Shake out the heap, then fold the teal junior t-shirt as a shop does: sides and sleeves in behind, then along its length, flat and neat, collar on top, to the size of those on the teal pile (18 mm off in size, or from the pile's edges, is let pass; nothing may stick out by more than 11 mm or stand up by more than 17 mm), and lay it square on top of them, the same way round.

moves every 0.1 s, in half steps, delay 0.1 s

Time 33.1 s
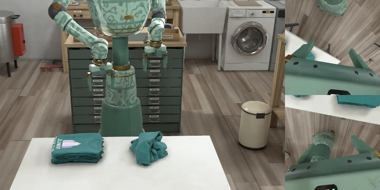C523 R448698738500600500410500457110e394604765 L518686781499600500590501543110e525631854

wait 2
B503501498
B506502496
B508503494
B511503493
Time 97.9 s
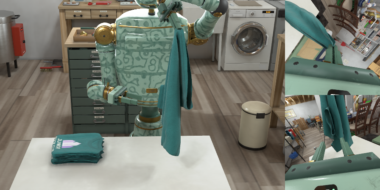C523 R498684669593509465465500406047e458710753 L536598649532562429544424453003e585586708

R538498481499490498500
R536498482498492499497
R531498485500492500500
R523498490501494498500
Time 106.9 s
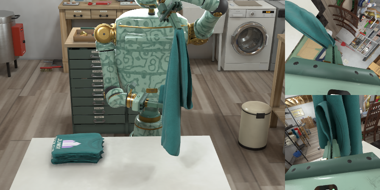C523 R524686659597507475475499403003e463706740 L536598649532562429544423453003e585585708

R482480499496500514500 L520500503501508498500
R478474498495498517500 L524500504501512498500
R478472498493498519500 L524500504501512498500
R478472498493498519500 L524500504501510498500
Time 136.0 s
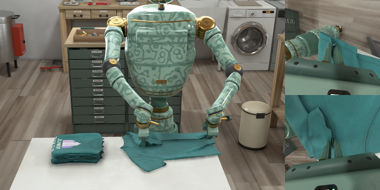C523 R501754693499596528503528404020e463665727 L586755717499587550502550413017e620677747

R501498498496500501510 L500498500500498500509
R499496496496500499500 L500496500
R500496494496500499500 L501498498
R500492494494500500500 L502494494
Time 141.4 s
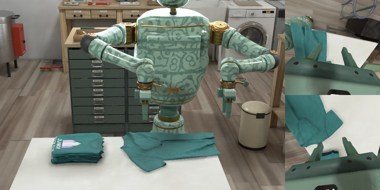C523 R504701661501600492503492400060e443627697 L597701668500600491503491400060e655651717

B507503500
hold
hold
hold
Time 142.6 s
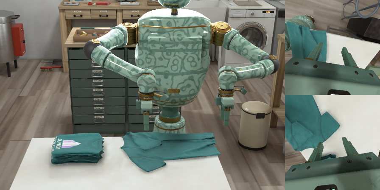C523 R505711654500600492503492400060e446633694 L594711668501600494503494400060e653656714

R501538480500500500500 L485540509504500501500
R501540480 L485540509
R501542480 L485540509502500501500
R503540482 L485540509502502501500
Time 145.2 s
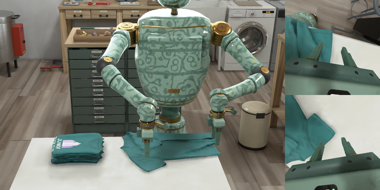C523 R506739643500600496502496400054e460652691 L587739674500600500509500400053e645671716

R503540497 L503538513500486500500
R502536499504500499497 L503536513500490500496
R500532500 L501532511500492500500
R500528500502500501500 L500530506500494500500
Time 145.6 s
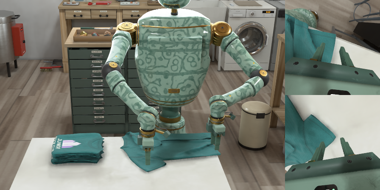C523 R506747642500600500502500400048e466658692 L587747676500600500518500402046e644675718

R502524501 L499526504
R502524501 L501524502
R500522500 L502520501
R500520500 L500520500
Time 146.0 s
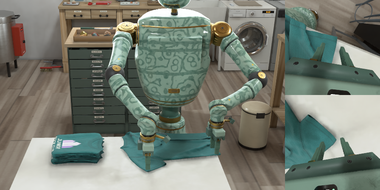C523 R507753642500600500502500400048e469662692 L587753677500600501520501402046e643678720

R500518500 L500520500
R500518500 L499518502
R499516502 L499514502
R499514502 L499512502
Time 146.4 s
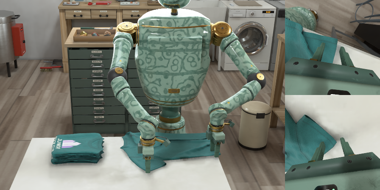C523 R507757642500600500502500400048e472665693 L587757677500600501520500402046e642679720

R500510500 L500512500
R500508500 L499512502
L499514502
R500504500
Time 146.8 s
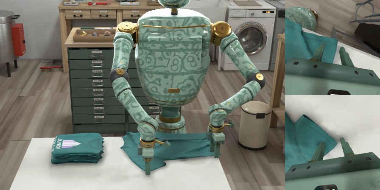C523 R506759642500600500502500400048e474667694 L587757677500600501520501402046e641680720

hold
hold
L500508500
R500504500500500500493 L499504502498500499493
R499504502 L499504504
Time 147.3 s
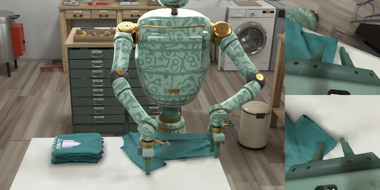C523 R506759642500600500502500400046e474667694 L587757677500600501520501402046e641680720

R501504504498500499493e495494497 L498504506498500499491
R500504508 L500504506
R500504508500500500491 L500504506498498499490
R498504508 L500504508
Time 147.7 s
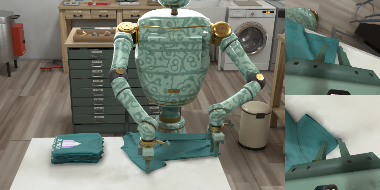C523 R507759643500600500502500400026e473666693 L587757678500600501519501402024e641680720

R498504508500500500494 L498504508500500500496
R497504510 L497504510
R500504508500500500493 L500504508500500500493
R500504508 L500504508
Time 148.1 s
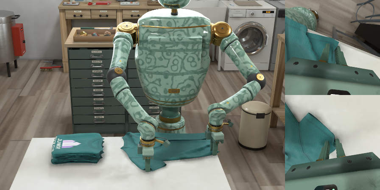C523 R506759644500600500502500400013e471665693 L587757679500600501520501402012e642680721

R500504508500500500496 L500504508500500500496
R500504508 L499504510
R498504508 L500504508
hold
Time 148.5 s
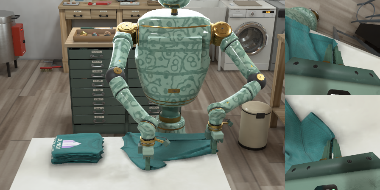C523 R507759645500600500502500400007e470665694 L586757680500600500520500402006e642680722

hold
hold
R499504504500500500495 L499504502500500500495
hold
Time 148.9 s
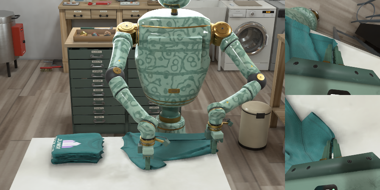C523 R507759646500600500502500400003e469665694 L586757681500600500520500402003e642680722

R499504504 L501504504
hold
hold
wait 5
R499494504 L499486502500502500500
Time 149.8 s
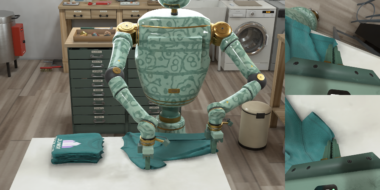C523 R506759646500600500502500400003e469665694 L586757681500600500520500402003e643680722

R498484506 L499470502
R499478504 L500460500500504500500
R499478502 L498460499500506500500
R499480502 L500464500
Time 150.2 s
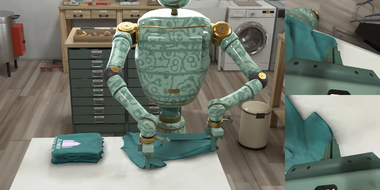C523 R506755647500600500502500400003e466662693 L586751681500600500517500401003e645677721

R499480504 L500468500502504501500
R499482504 L501472498502506501500
R499484504502500501500 L499474496500506500500
R501486504504500501500 L500478494500506500500
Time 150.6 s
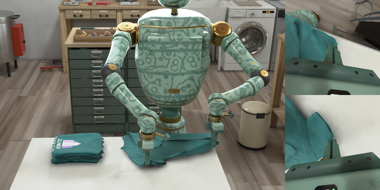C523 R506752647500600500502500400003e464660693 L586745681500600500514500401003e646675720

R501486504504500501500 L500480492
R501488504504500499500 L501482488500506500500
R499488504504500499500 L499484487500506500500
R499490504504500501500 L499488487500506500500
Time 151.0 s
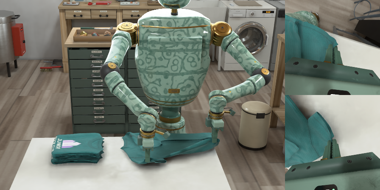C523 R506749648500600503502503400003e464659692 L586741679500600500510500401003e646673719

R501490504504500501500 L501492488501506498500
R501492504 L501498488502506499500
R501492504502500499500 L501502490506504502500
R499492504504500499500 L501506490508502502500
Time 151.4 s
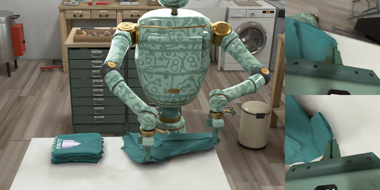C523 R506747648500600505502505400003e464658692 L586739676500600501506501400003e645672717

R499492504 L501510490508502500500
R499494502502500501500 L499514489508502500500
R499494502502500501500 L501518490508502500500
R499494502502500501500 L501522488510502501500
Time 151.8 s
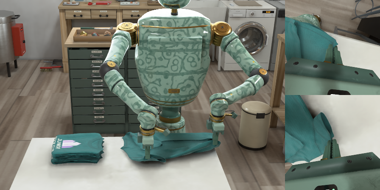C523 R506746649500600508502508400003e463657692 L586742673500600508504508400003e641673714

R501494504502500501500 L501524488510502501500
L500516494
hold
hold
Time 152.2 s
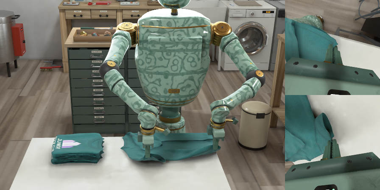C523 R506745650500600509502509400003e463657692 L586746671499599514503514401003e638674713

hold
R500500500 L500500500
R499492504 L499498502
R499478512 L500496506498502499500
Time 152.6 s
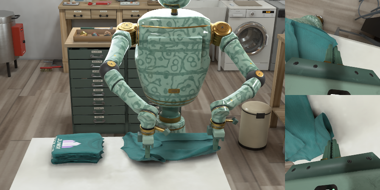C523 R506744650500600509502509400003e463657692 L586746672499599514503514401003e638674713

R497466518498500499500 L502494509496502499500
R498466522 L501494511496500501500
R498468524498500499500e475470500 L499494510496500501500
R500470525 L499494510494500500500
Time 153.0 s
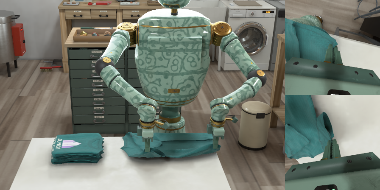C523 R506738653500600507502507400003e458653692 L587745673499599511502511401003e640674714

R499472527498500501500 L499494512494500498500
R499476529498500501500 L501496513494500498500
R499478529 L499496510492500500500
R498480531498500499500 L499496510492500500500
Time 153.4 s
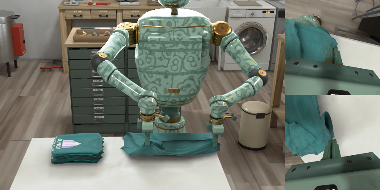C523 R506733659500600505502505400003e453647692 L587744675500600506502506400003e642674716

R497480534496500499500 L499496512492500500500
R499482537496500499500 L499496512492500500500
R498484539496500501500 L499496512490500499500
R498484541 L501496513490500499500
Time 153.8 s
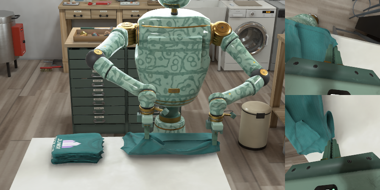C523 R506729666501600502502502400003e448644694 L586744677500600500503500400003e645674718

R500486541496500501500 L501498513490500499500
R500486541 L499498512490500499500
R497490543496500499500 L499498512488500499500
R497494543494500500500 L501496513487500501500
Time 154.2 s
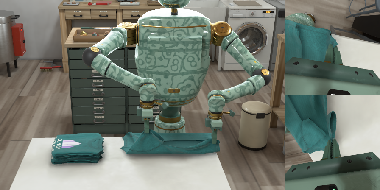C523 R506726676500600499502499400003e443641696 L586743680501600491503491400003e648674722

R499498543494500500500 L501498513487502501500
R499502543494500500500 L501500513488500499500
R497508543494500500500 L499502512488500499500
R497512545494500500500 L499504512488500499500
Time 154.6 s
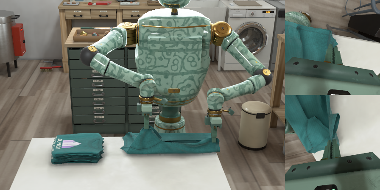C523 R505726685500600494502494400003e441642697 L586743683501598482503482402003e650675725

R499516545494500500500 L498506514485500500500
R498520547492500500500 L500506515485500500500
R499522545492500500500 L500506515485500500500
R499524543492498500500 L498508514486500498500
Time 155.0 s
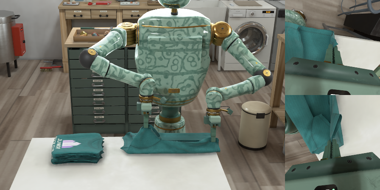C523 R505730694500599489502489401003e440645698 L586744685500596473503473404003e652677728

R500526541492498500500 L499510512486500498500
R499526537492500498500 L499510512488502499500
R497526534492500498500 L501510513487500501500
R498528532492500500500 L501510513487500501500
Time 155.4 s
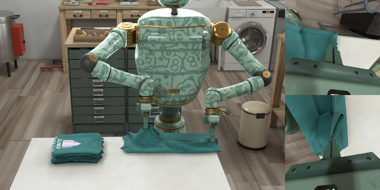C523 R505735702501599484502484401003e440651700 L586747688501593464502464407003e652679732

R499532529492500500500 L499512512488500499500
R501536527494500500500 L499512510488500499500
R500538525494500500500 L499514510488500499500
R500540525492500500500 L499516510487500501500
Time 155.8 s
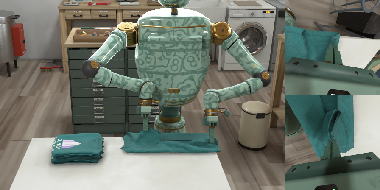C523 R505743708501598478502478403003e442660702 L586750690501589455502455411003e653682736

R498542522492500500500 L499518512487500501500
R499546520492500500500e512536511 L499516510488500499500
R500536516 L500512508490502499500
R500516508 L499506504
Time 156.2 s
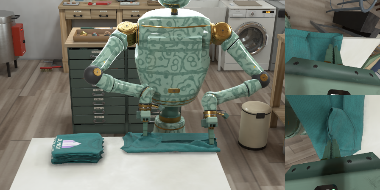C523 R505752712500596473502473404003e443667705 L586753692501585448502448415003e653684739

hold
R500500500 L500500500
hold
L501500502
L501500504498500499500
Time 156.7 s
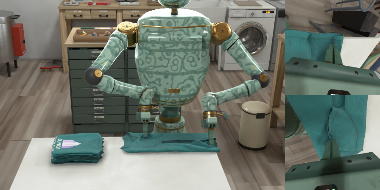C523 R505753713500596473502473404003e444668705 L586753692501585447502447415003e653684740

R499498502 L498500508496500499500
R499500504 L498498508494500500500
R499500504500500500510 L500498508496500501510
R500498506500500500507 L500498506496500499507
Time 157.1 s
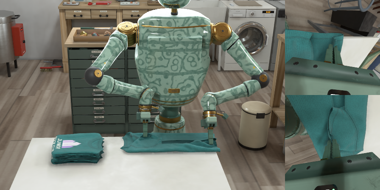C523 R505753713500596473502473404011e444668705 L586753694501583444502444417007e653685742

R500496506500500500509 L500496506496500499511
R500496508502500501500 L498496508
R500496508504500499510 L500496508498500501519
R500494506504500499500 L500494508496500501500
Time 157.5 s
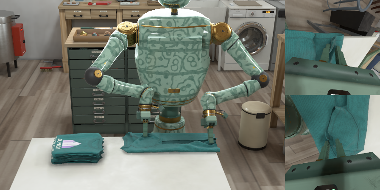C523 R505752714500597474502474403030e444669705 L586753695501582443502443418028e653685743

R499492504506500500503 L499492510
R499488504508500500500 L498490514502500499500
R499484504510500501500 L499484518504500499504
R499478504514500502500 L500480523506500500500
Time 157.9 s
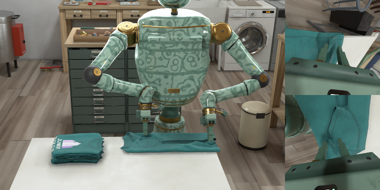C523 R505750715501598479502479402033e443667705 L586751698501582443502443418032e653685744

R498472506516500500505 L500476525506498500500
R498468506518500501500 L500472525508498500500
R497466505520500501500 L498470522508500500504
R497466505520500501500 L500468516508500500500
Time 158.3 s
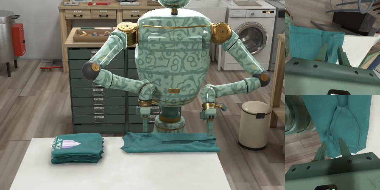C523 R504743717500600493502493400038e441659702 L586745703501585448502448415036e655684746

R497466503515504500506 L499468510508500500504
R496466501508510500500 L499468504510500501500
R492466498502516501504 L499468504512500501504
R489464493500518500500 L499464502512500501500
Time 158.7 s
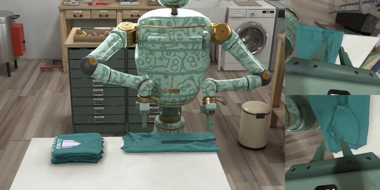C523 R503737717500600500498500400048e439654701 L586739705501588453502453412044e656683745

R488464491500518500503 L499462502513500499504
R487462488500516500500 L498462501515500500500
R485462486499516502504 L496460499515500500505
R481460485499518502500 L498458499516500500500e498484467
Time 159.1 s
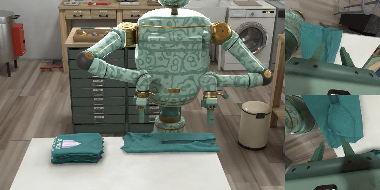C523 R501729715501600500485500401055e435649702 L586731705501593462502462407053e657681742

R480458482500518500504 L499458498518498501504
R478456480500518500500 L499456496518498501500
R477456477500518500504 L497454497518500501504
R475454475500518500500 L497452495520500501500
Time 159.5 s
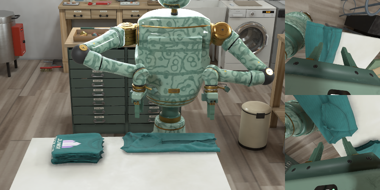C523 R496720711500600500472500404063e430641705 L585722705500597474503474403061e656678735

R474452475502518501503 L498450493523500500504
R472452472502518501500 L496448491523500500500
R470452472500518500504 L497446489523500500505
R468450471500518500500 L498444485525500500500
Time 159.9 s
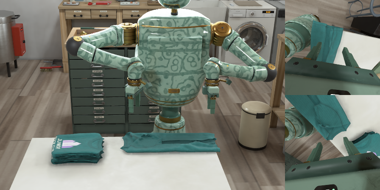C523 R491710705500600500459501409070e423634711 L585711703500599489502489401070e655670725

R475460477500514500500 L497454489518498501500
R488480489 L497476495
L500496500504500501500
hold
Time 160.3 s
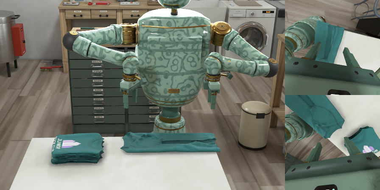C523 R487704701501600500452501412070e419629716 L584703701500600500503500400070e654661718

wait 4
R500500500 L499500502
hold
R500500500 L499500502
R500500500
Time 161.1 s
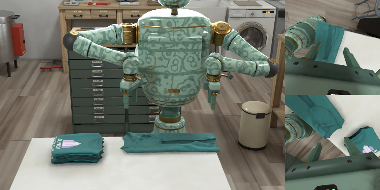C523 R487704701500600500452500412070e419629716 L584704701500600501502501400070e654662718

hold
B500500499
B499500493
B497500481
B495499467
B493499454
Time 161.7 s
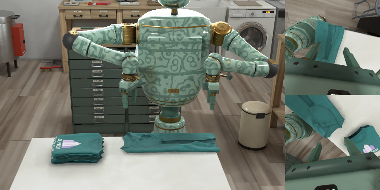C523 R485704703500600500450500413070e418629719 L582704700500600501500501400070e652662716

B490499444
B489499435
B488498428
B487498424
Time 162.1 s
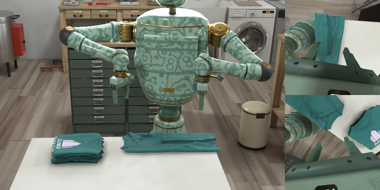C523 R473704716500600500437500422070e409629743 L569704699500600501484501401070e641662703

B487499424
B488499426
B489499430
B489499437
